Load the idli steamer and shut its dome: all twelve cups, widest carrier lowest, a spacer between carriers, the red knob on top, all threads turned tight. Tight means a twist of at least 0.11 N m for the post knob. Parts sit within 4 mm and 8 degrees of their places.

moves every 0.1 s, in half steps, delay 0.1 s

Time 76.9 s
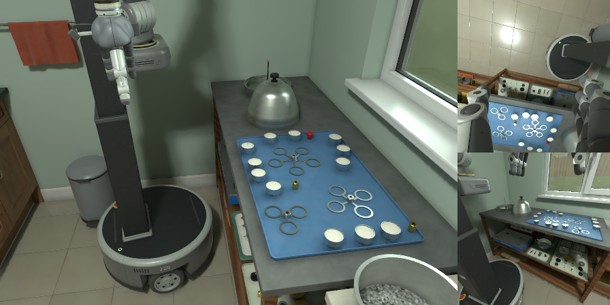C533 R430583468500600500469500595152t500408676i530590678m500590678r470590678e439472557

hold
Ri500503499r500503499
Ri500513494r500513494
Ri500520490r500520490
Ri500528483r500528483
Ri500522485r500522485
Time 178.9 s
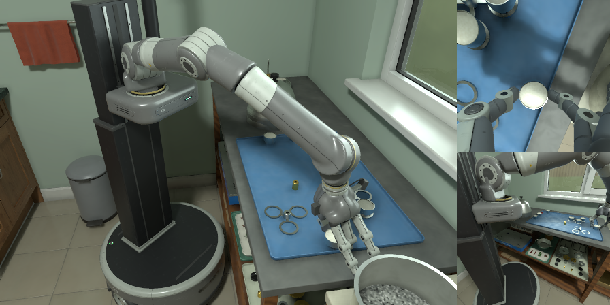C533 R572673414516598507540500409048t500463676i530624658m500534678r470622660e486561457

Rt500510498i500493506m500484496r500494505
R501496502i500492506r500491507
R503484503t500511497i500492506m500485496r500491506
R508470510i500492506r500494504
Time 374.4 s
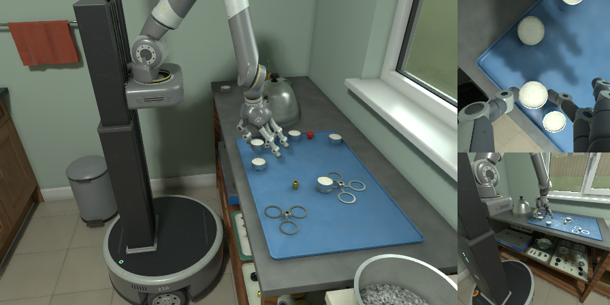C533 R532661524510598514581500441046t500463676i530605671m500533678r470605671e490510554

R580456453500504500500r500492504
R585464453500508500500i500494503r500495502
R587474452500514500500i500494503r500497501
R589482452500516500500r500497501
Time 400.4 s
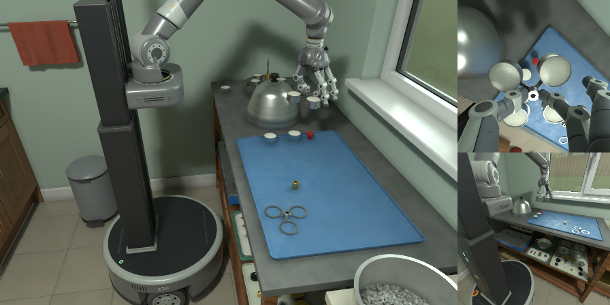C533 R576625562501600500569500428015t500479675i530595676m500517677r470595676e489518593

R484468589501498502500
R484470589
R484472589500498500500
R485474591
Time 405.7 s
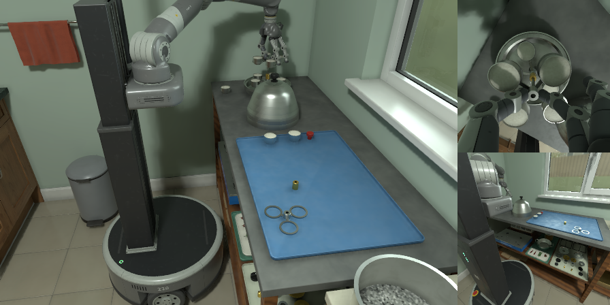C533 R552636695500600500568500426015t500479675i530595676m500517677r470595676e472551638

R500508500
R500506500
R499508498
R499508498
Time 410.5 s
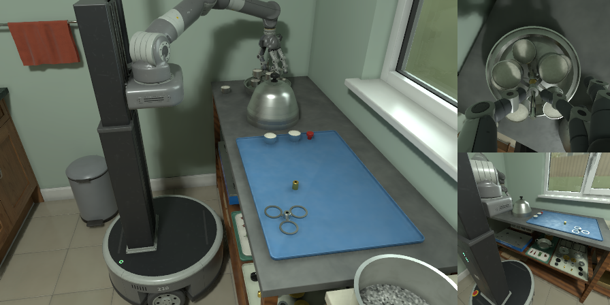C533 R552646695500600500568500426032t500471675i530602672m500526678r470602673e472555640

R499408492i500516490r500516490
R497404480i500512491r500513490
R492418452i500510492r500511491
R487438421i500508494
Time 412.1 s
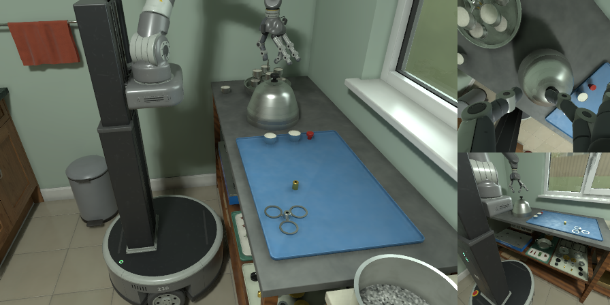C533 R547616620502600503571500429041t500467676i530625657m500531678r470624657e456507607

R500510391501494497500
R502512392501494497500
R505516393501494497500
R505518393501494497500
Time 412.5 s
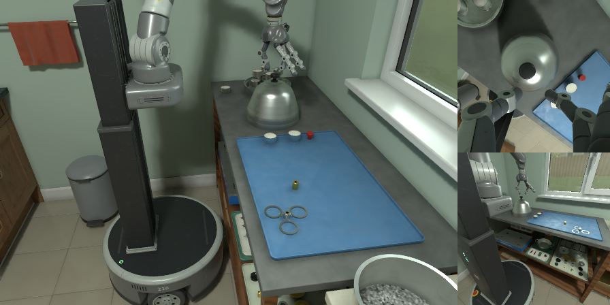C533 R547619596504600505574500433041t500467676i530625657m500531678r470624657e458502597

R505520393501494497500
R505524395501494497500e530498472
R505526395501494497500e533502475
R505526395501494497500
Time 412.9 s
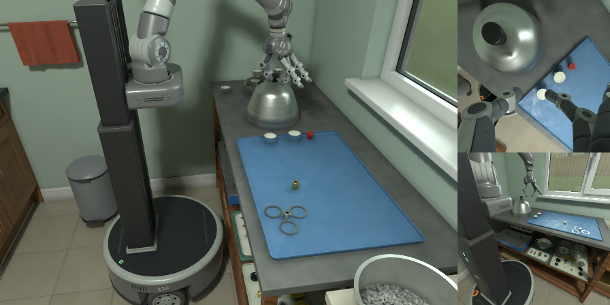C533 R549624573505600506577500437041t500467676i530625657m500531678r470624657e465501589

R505528395501494497500
R508530397503494497500
R509532398504494499500
R508530397501494497500
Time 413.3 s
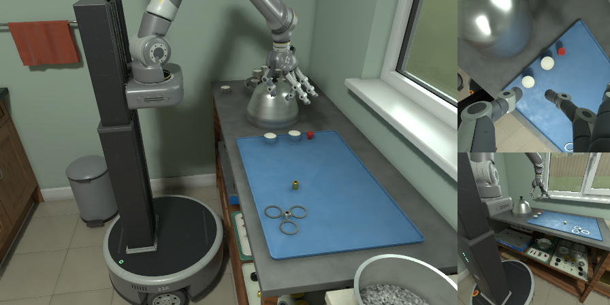C533 R551631547506599510581501441041t500467676i530625657m500531678r470624657e476503581

R508532397501494497500
R506534397503494497500e553526454
R509534398503496497500
R507536399503496497500
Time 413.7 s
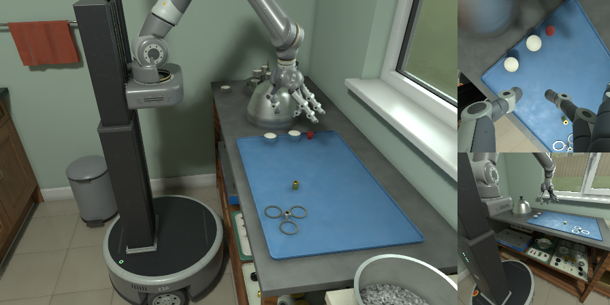C533 R553639525507599512583501445041t500467676i530625657m500531678r470624657e488509570

R506536397501494497500
R509536398501494497500
R508536401501496497500
R507538399501496497500e541546433
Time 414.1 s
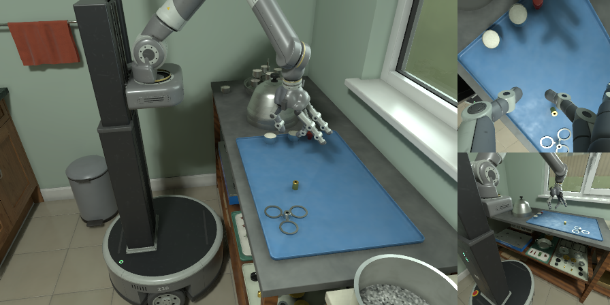C533 R555646505508599514585501448041t500467676i530625657m500531678r470624657e498518555

R505538400e539550432
R506540402501498497500e531550430
R505540411e527550434
R501540423
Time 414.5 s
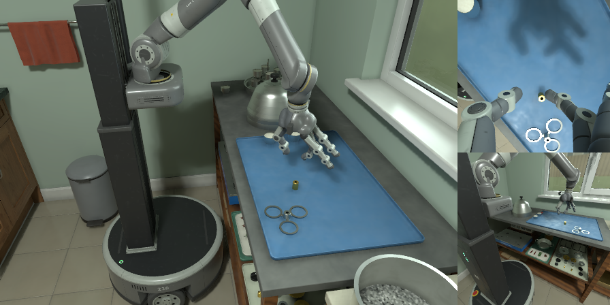C533 R556655484508598516587501450041t500467676i530625657m500531678r470624657e506529540

R502536448
R500528472
R500514489
hold
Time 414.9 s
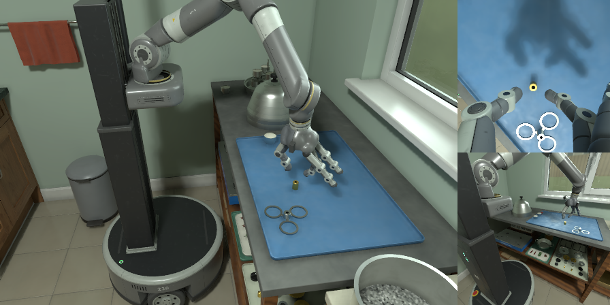C533 R556661476508598516586501450041t500467676i530625657m500531678r470624657e509535533

hold
hold
R501522502t500505500m500497500
R503544501m500496500
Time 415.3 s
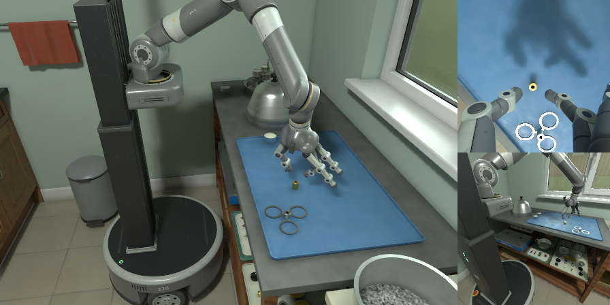C533 R556663476509598515586500450039t500468676i530625657m500530678r470624657e509536533

R502548499t500505500m500496500
R500540500t500505500m500496500
R498530501t500505500m500496500
R500524500t500505500m500496500
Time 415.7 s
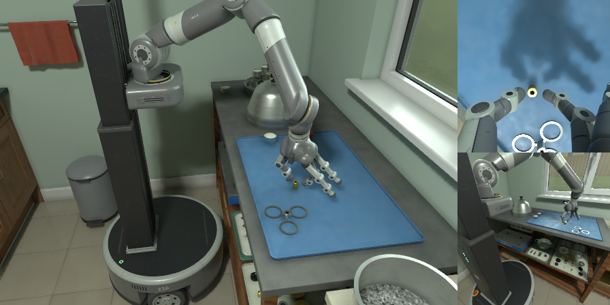C533 R556673476509598515586500450027t500475676i530625657m500525678r470624657e512541531

Rt500505500m500496500
Rt500505500m500496500
R498500501t500505500m500496500
Rt500505500m500496500
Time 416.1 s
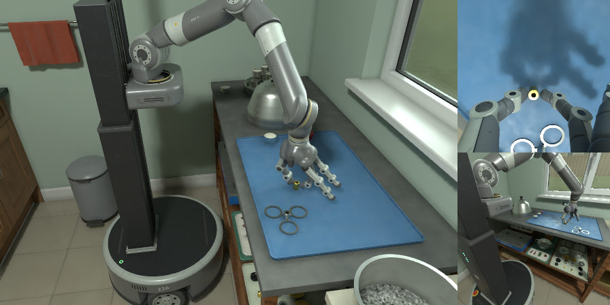C533 R556674476509598515586500450018t500479676i530625657m500521678r470624657e512542531

Rt500505500m500496500
Rt500502499m500498499
Rt500506498i500498502m500491497r500496504
R500500500t500510496i500493506m500485494r500493506
R501496502t500511495i500490508m500483493r500493506
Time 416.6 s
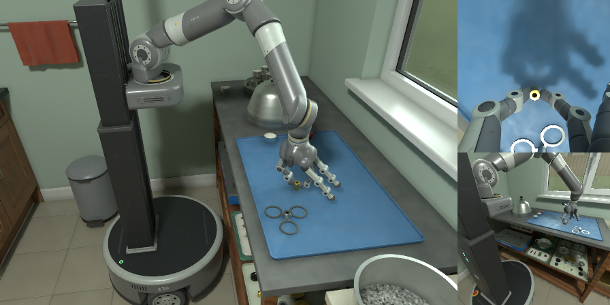C533 R556674476509598515586500450014t500482676i530624658m500519678r470623658e512542531

R500484506t500512495i500491507m500482493r500492506
R502468516i500492506r500492506
R504452539500498500500t500511496i500492505r500492506
R509442563i500492505r500492505e487452556
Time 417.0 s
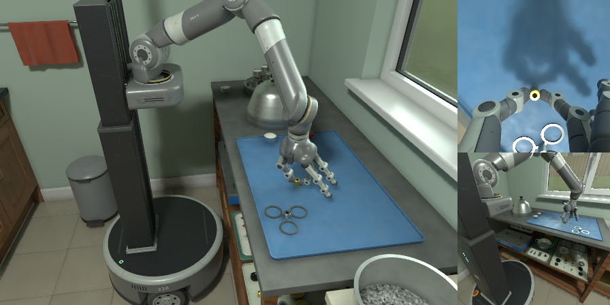C533 R557669478509598515586500450013t500483675i530613667m500519677r470613666e510537535

R511442579500498500500i500492505r500492505e484452566
R513446587i500492505r500492505
R515450591501496502500i500493504r500492505
R516452592
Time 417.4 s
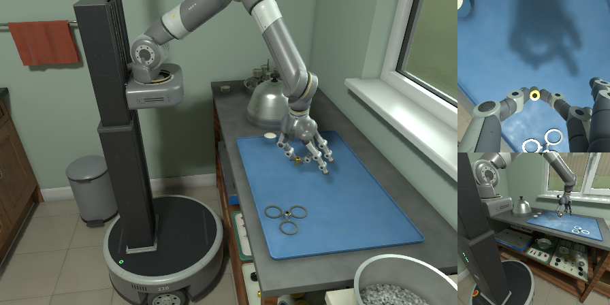C533 R559657496509598515587499451013t500483675i530603673m500519677r470604672e505526549

R516456594501496502500
R514458595i500498501
R515460597500498500500
R515460597500496500500e472474557
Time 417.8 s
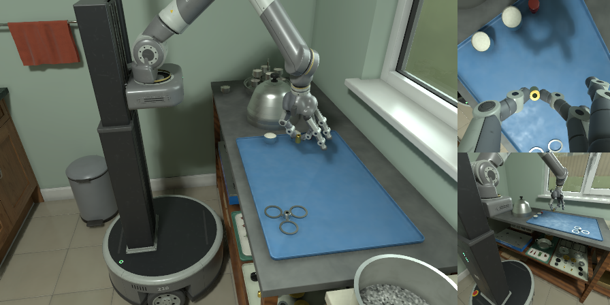C533 R562647517508599515588500453013t500483675i530599675m500519677r470599675e498518562

R515462597e474478555
R515464597503496501500e471480547
R513464596503496501500
R511464598500496500500
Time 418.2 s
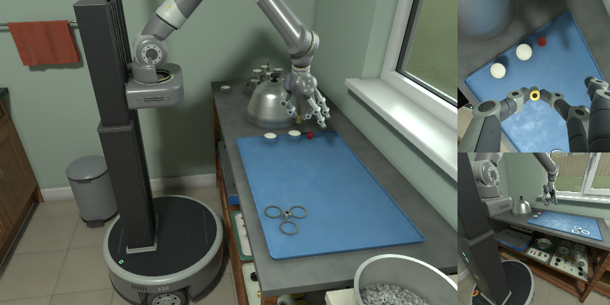C533 R565639539508598516590500456013t500483675i530599675m500519677r470599675e491513573

R510468601500496500500
R508470602500496500500
R508470600501496502500
R506470600503496501500
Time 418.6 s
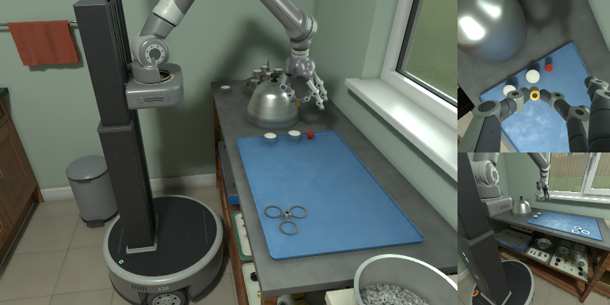C533 R567632561507599515591500458013t500483675i530599675m500519677r470599675e484509582

R504474601502496499500e474494540
R502476602500496500500
R501476604500496500500
R498478603500496500500
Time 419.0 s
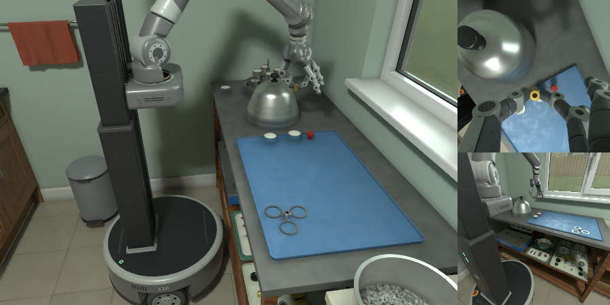C533 R568626584507599516592500461013t500483675i530599675m500519677r470599675e478508590

R498480601500496500500
R496482604502496499500
R495484605502496499500
R494484603500496500500e484510538
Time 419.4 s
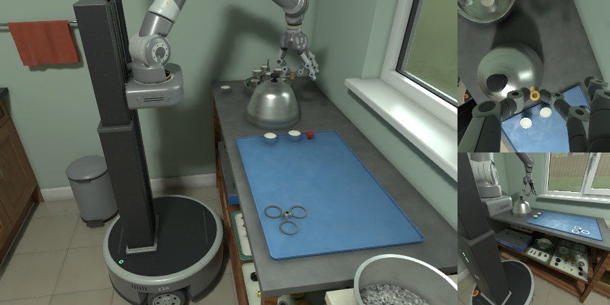C533 R567621609507598516593500464013t500483675i530599675m500519677r470599675e474509597

R491486602500496500500e485514540
R490490604e486514537
R488490603502496499500e487514535
R488492603
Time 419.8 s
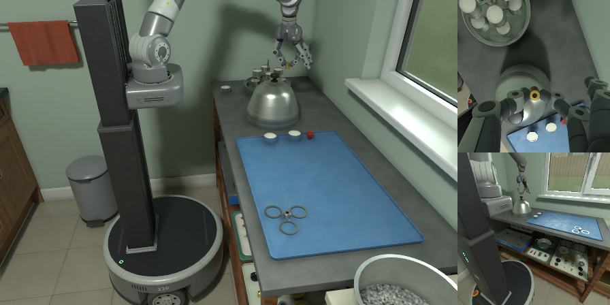C533 R564618632506599516594500466013t500483675i530599675m500519677r470599675e470512606

R486494604
R484496604500498500500
R483498603500496500500
R481500603
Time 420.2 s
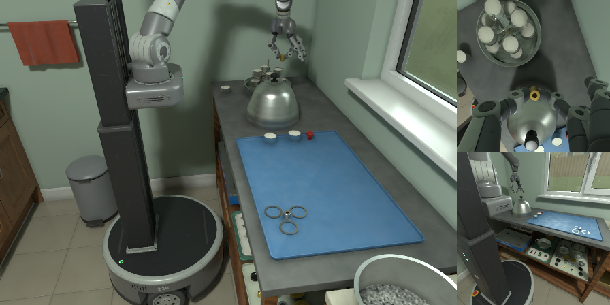C533 R561618655506599516595500468013t500483675i530598675m500519677r470599675e468517614

R481504603502498499500
R479508602e495536543
R478512600e494542545
R479516598
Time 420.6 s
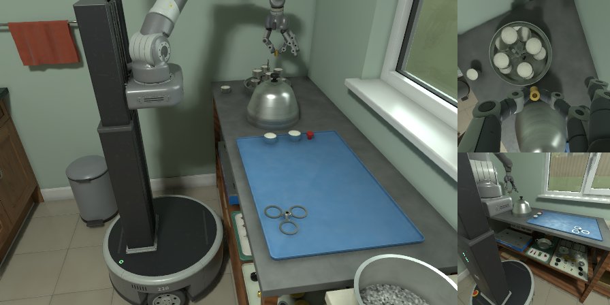C533 R556619675505599516595500469013t500483675i530598675m500519677r470599675e467525623

R480522584
R482526567
R488526543
R494522524
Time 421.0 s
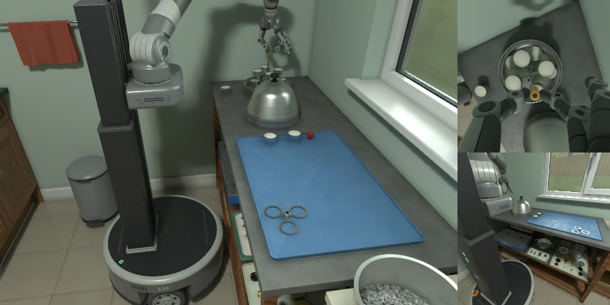C533 R552624693505599516595500469013t500483675i530598675m500519677r470599675e468533630

hold
R500502500
hold
hold
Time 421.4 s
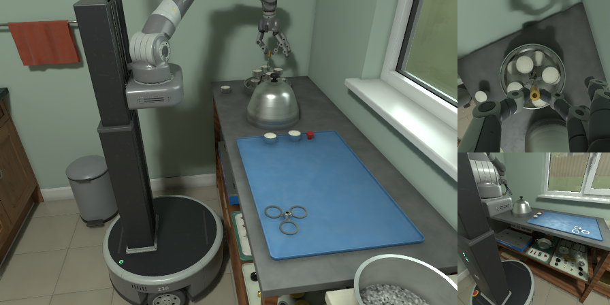C533 R552626694506598516595500469013t500483675i530598675m500519677r470599675e468534631

R498504501
R494510502
R494514502
R498516501
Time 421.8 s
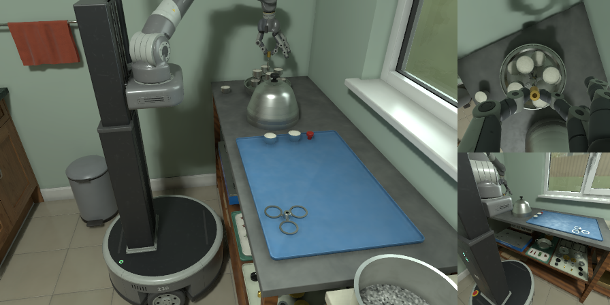C533 R551628695506598517595500469013t500483675i530598675m500519677r470599675e467534631

R500518500
R499520498
R499530498
R500540500
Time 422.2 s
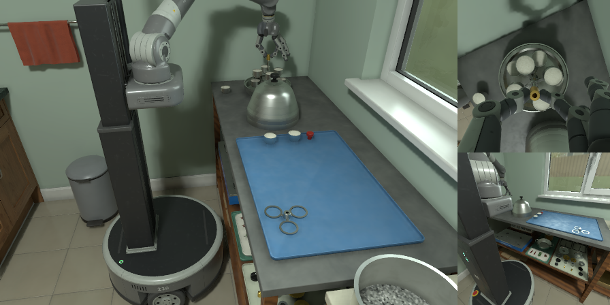C533 R551633695506598516595500469013t500483675i530598675m500519677r470599675e468536632

R500544500
R500544500
R500534500
R500522500
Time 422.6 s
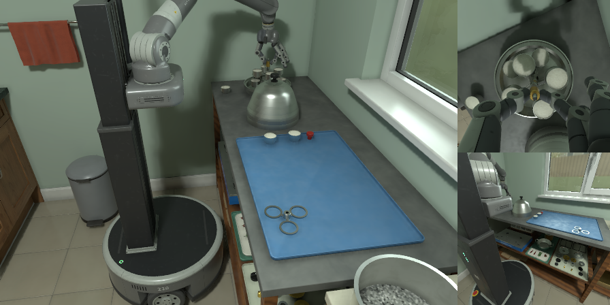C533 R551642695506599516595500469013t500483675i530598675m500519677r470599675e469540633

R499514498
R499508498
hold
R500500500
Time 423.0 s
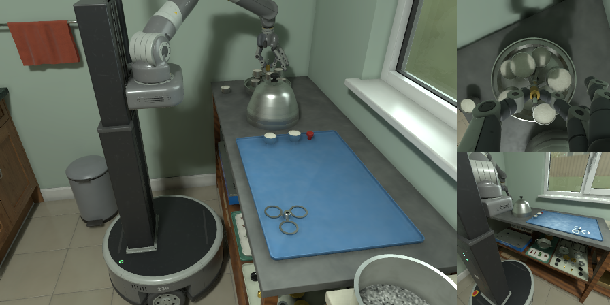C533 R551645695506598517595500469013t500483675i530598675m500519677r470599675e470541634

hold
hold
R500500500t500505498m500491497
Rt500499500m500499500
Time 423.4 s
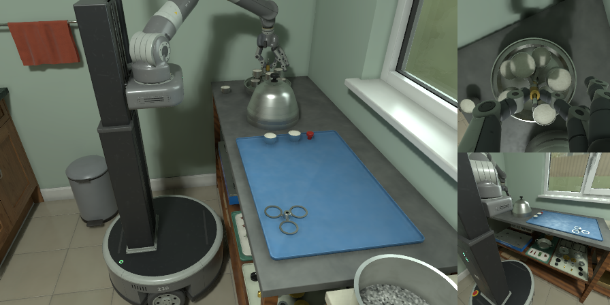C533 R551645695506598517595500469013t500482675i530598675m500519678r470599675e470541634

Rt500498500m500501500
R500494500t500497500m500503500
R500486500t500497500m500504500
R499474498t500490500i500507496m500508500r500507496
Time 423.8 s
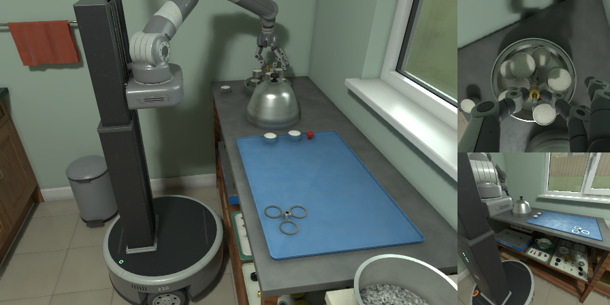C533 R551644695506598517595500469019t500479676i530598675m500522678r470599675e469540634

R499452498t500488500i500515491m500509500r500514491
R500432496i500520487m500506500r500519487e488474490
R498420477m500503500e482458481
R495424453i500511491r500512491e481446471
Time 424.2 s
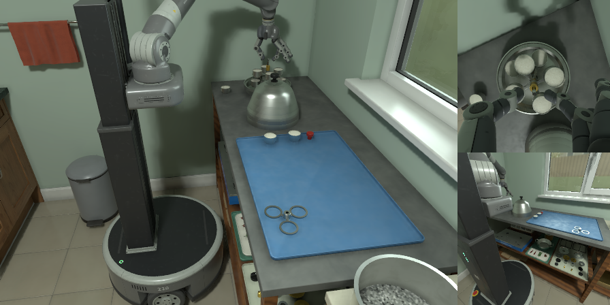C533 R551628691506598517595500469039t500468676i530618663m500530678r470618663e467533631

R493440426i500507494r500508494e477436462
R493460407e479436455
R492472400i500503497r500502498e482440451
R493478396e484446451
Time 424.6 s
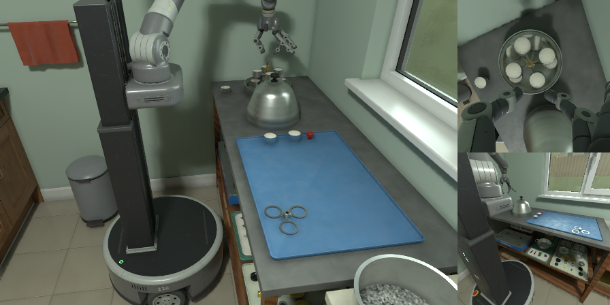C533 R549620674506598517595500469039t500467676i530623658m500530678r470623658e462519621

R493484396r500502498e485450450
R492488394r500503497e487456449
R493490396e490460450
R493492396e492464450
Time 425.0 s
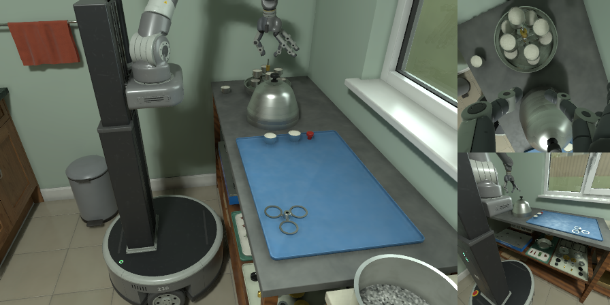C533 R548617648506598517595500469039t500467676i530624657m500530678r470622659e459509609

R495496395e494468451
R494498393e495472453
R494500393e497476452
R495502395500498500500e499478453
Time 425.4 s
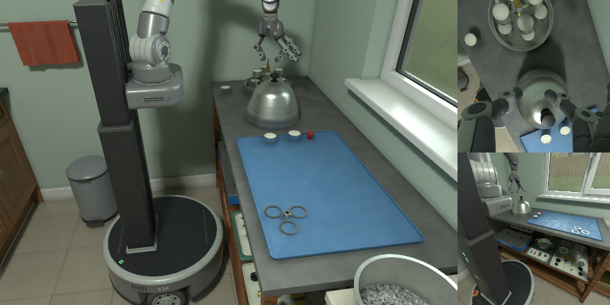C533 R547617628506598517595500469039t500467676i530624657m500530678r470622659e457502598

R495504395500496500500
R497506394500494500500
R497508394501492502500
R497508394503492501500
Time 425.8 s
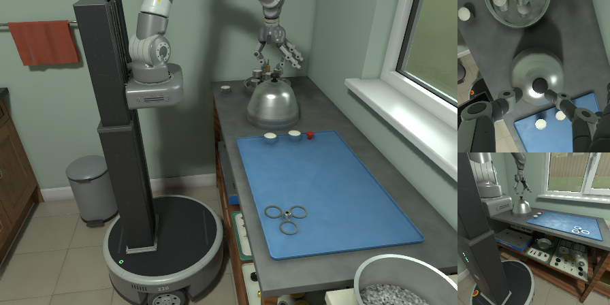C533 R546618604505598519596500473039t500467676i530624657m500530678r470622659e458498587

R495512395502492499500
R495512397502490499500
R497514396502490499500
R499516396502490499500e526506479
